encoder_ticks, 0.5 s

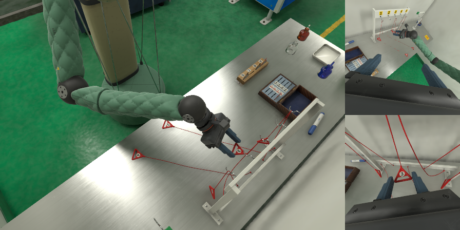R joints 38 27 -32 92 -147 56 10, 984 -178 1013, 75 31 -58, 38 -93 0, 49. L joints 52 43 -20 123 -92 87 17, 692 189 1377, 34 -70 -63, -75 -61 27, 110. Torso joints 814. Camera 1065 -553 1767, -36 34 -87, 66 75 3
2477,2353,1684,3089,376,2689,2163,49,2640,2541,1824,3444,1001,3040,2245,110,814

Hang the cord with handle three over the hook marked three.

2459,2341,1675,3039,369,2630,2142,46,2640,2541,1823,3444,1001,3040,2244,110,814
